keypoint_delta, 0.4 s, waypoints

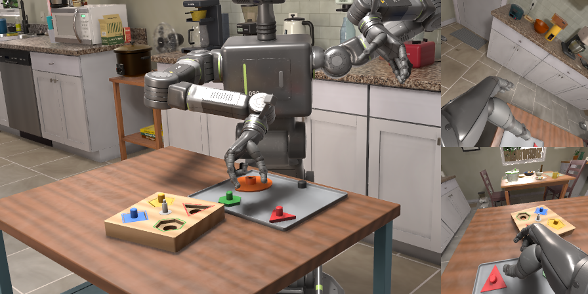R 45 496 1355, 24 76 -60, -93 0 -37, 37, tips 15 11 125, 15 82 126, 7 44 74, -10 40 66, -22 39 60. L 407 255 1505, -42 53 -73, -90 -36 25, 96, tips 15 12 123, 21 -106 124, 4 -106 125, -13 -107 122, -28 -104 102. Base. Camera 595, -2 29 96, 100 6 0

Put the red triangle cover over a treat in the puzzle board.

R547527506510500508504500499t500500500i500500500m500499499r500500500l500500500 L500500500500500500500500500 B500500500
